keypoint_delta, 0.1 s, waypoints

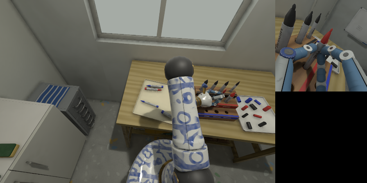R 489 596 430, 97 0 26, 26 0 -97, 9, tips 0 -19 146, 6 5 145, -9 6 144. Base. Camera 751, 0 79 61, 100 0 0

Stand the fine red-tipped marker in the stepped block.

R500513499502497492498497509t500504499i497497498m501499499 B500501500
